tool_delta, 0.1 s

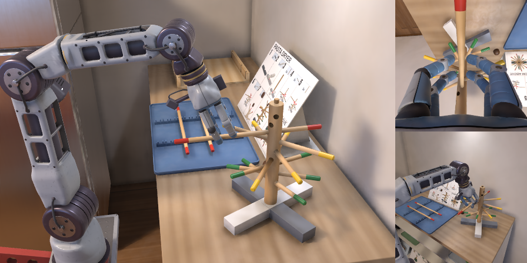R 45 472 854, 40 92 -4, -6 7 100, 20, tips 19 -18 147, 18 18 147, -18 18 147, -18 -18 146. Camera 722, -2 48 88, 100 4 0

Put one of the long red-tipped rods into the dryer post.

R500500500500500500498t500502500i500498500m500498500r500500500
